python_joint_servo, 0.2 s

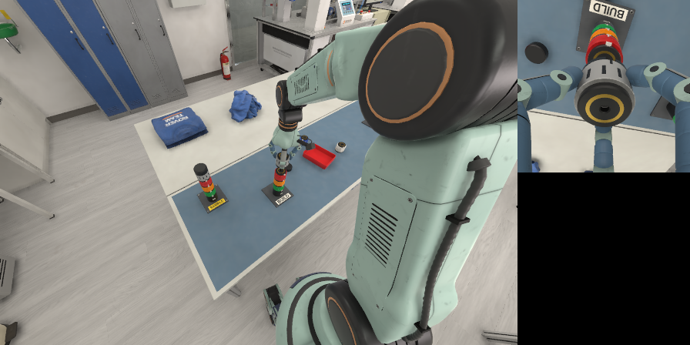R joints 3 14 105 0 55 -97, 444 -28 245, -2 0 -100, -7 100 0, 44, tips 0 -29 146, 26 15 146, -26 15 146. Torso joints 286. Base. Camera 44 188 730, 59 -18 -79, -29 -96 0
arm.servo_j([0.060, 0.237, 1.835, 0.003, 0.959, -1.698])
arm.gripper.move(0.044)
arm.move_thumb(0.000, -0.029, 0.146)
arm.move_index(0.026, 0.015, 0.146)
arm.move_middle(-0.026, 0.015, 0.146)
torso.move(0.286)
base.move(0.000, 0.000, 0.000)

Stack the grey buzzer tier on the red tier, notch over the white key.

arm.servo_j([0.059, 0.259, 1.854, 0.003, 0.916, -1.698])
arm.gripper.move(0.029)
arm.move_thumb(0.000, -0.015, 0.141)
arm.move_index(0.008, 0.004, 0.138)
arm.move_middle(-0.008, 0.004, 0.138)
